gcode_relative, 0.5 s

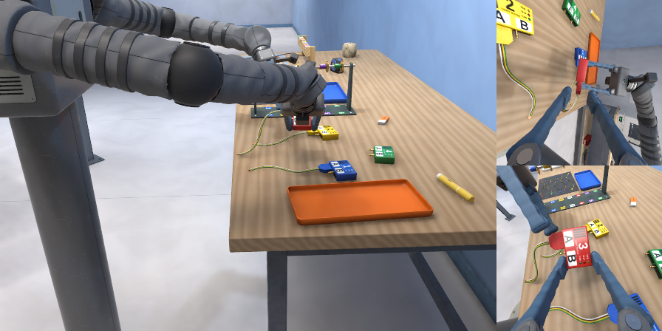R 620 137 897, 8 77 -63, 99 -10 0, 49. L 570 220 939, 25 -81 -53, -5 -56 83, 34. Camera 490 -1011 1308, -1 91 -42, 100 0 -3

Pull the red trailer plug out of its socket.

T1 G91 G1 X0.0 Y0.0 Z0.0 A0.0 B0.0 C0.0 S39.1
T2 G91 G1 X5.5 Y-18.8 Z-11.7
